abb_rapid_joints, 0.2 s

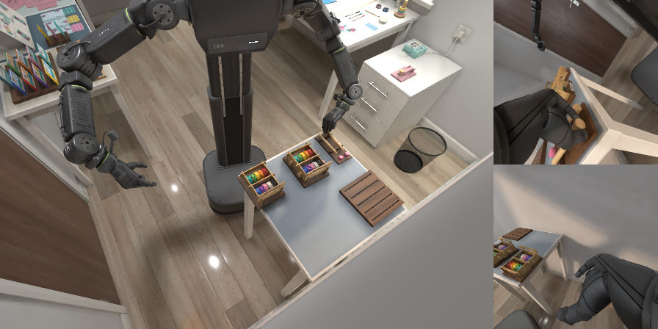R joints 8 69 -20 89 111 -62 -13, 425 -351 252, -35 53 -77, 92 35 -18, 39, tips 12 4 104, 12 74 105, 5 37 62, -8 34 56, -18 33 50. L joints -40 38 12 75 119 -59 -145, 204 405 29, 39 -9 -92, -28 94 -21, 7, tips 13 -25 104, 13 -51 105, 6 -37 53, -8 -34 48, -17 -32 46. Torso joints 921. Base. Camera 906 -140 986, -53 12 -84, 21 98 1
T_ROB_R: MoveAbsJ [7.7,68.7,-19.7,89.2,111.5,-61.7,-13.2], vmax, fine, tool0;
T_ROB_R: g_MoveTo 38.8;
T_ROB_R: Set_thumb [12.3,4.1,104.4];
T_ROB_R: Set_index [12.0,74.4,105.2];
T_ROB_R: Set_middle [5.4,36.6,62.4];
T_ROB_R: Set_ring [-8.4,33.6,55.6];
T_ROB_R: Set_little [-17.6,33.3,49.9];
T_ROB_L: MoveAbsJ [-39.6,38.4,12.3,75.0,119.2,-58.5,-145.4], vmax, fine, tool0;
T_ROB_L: g_MoveTo 6.8;
T_ROB_L: Set_thumb [12.6,-24.7,103.7];
T_ROB_L: Set_index [13.0,-51.2,104.8];
T_ROB_L: Set_middle [5.6,-37.2,53.0];
T_ROB_L: Set_ring [-7.9,-33.6,48.4];
T_ROB_L: Set_little [-17.2,-32.0,45.5];
Set_torso [920.6];
Set_base [0.0,0.0,0.0];

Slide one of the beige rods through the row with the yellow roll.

T_ROB_R: g_MoveTo 39.2;
T_ROB_R: Set_thumb [12.3,4.2,104.4];
T_ROB_R: Set_index [12.0,74.5,105.2];
T_ROB_R: Set_middle [5.5,36.6,62.5];
T_ROB_R: Set_ring [-8.4,33.7,54.9];
T_ROB_R: Set_little [-17.4,33.3,50.1];
T_ROB_L: MoveAbsJ [-43.5,40.8,14.9,82.4,119.2,-56.7,-139.8], vmax, fine, tool0;
T_ROB_L: g_MoveTo 0.0;
T_ROB_L: Set_thumb [14.0,-40.4,98.7];
T_ROB_L: Set_index [15.2,-36.4,99.4];
T_ROB_L: Set_middle [5.5,-37.2,52.9];
T_ROB_L: Set_ring [-8.0,-33.8,47.9];
T_ROB_L: Set_little [-17.1,-32.9,45.8];
